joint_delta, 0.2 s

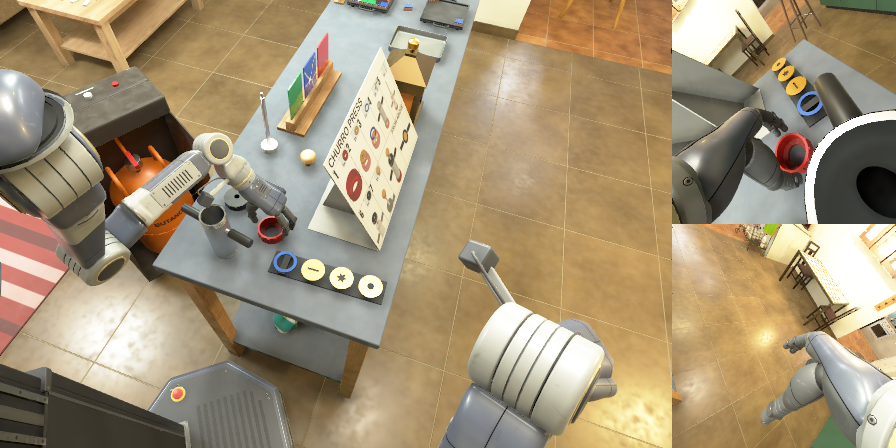R joints 29 74 -48 89 42 -101 34, 582 -168 385, 0 0 -100, 100 0 0, 96, tips 15 -12 123, 24 105 124, 6 106 125, -10 40 66, -21 39 60. L joints -53 -17 88 95 52 -82 -72, 348 343 41, 0 -1 -100, -79 61 -1, 69, tips 15 -5 124, 24 -89 126, 6 -88 125, -10 -42 56, -22 -42 51. Torso joints 713. Base. Camera 309 -202 874, 19 50 -84, 95 -31 3

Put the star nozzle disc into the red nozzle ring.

R500499500500500500500500t500500500i500500500m499500500r500500500l500500500 L562517443561460503590509t500505500i500495500m500495500r500502505l501502505 B500500500
